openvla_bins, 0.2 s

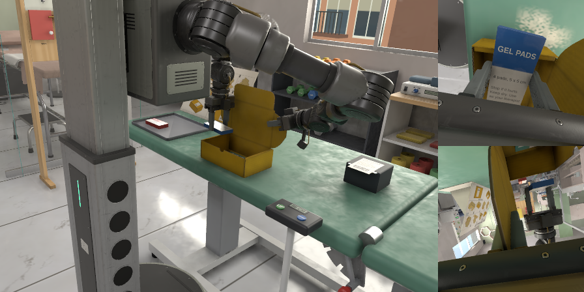R 190 -81 1328, -66 4 75, -73 22 -65, 2. L -2 -77 1422, -6 93 36, 79 -18 58, 56. Base. Camera 564, 5 -93 -36

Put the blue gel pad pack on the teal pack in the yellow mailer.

128 128 128 128 128 128 1 156 142 103 130 117 123 116 128 128 128
